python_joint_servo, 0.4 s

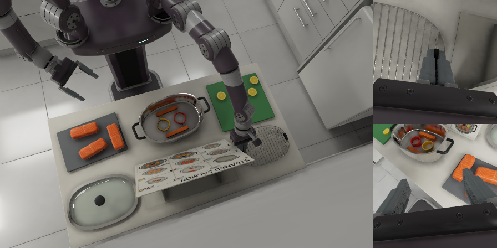R joints 52 -3 44 136 78 54 7, 288 -192 221, 54 59 -60, 71 -70 -5, 94. L joints 15 84 -11 59 23 21 143, 699 332 52, 50 -1 -87, -3 -100 -1, 7. Torso joints 803. Base. Camera 818 -42 1128, -28 16 -95, 35 94 6
right.servo_j([0.909, -0.053, 0.761, 2.374, 1.358, 0.943, 0.131])
right.gripper.move(0.094)
left.servo_j([0.270, 1.459, -0.199, 1.031, 0.404, 0.373, 2.498])
left.gripper.move(0.007)
torso.move(0.803)
base.move(0.000, 0.000, 0.000)

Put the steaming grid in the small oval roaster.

right.servo_j([0.912, -0.053, 0.761, 2.375, 1.355, 0.943, 0.129])
left.servo_j([0.272, 1.373, -0.197, 1.102, 0.399, 0.387, 2.502])
left.gripper.move(0.000)
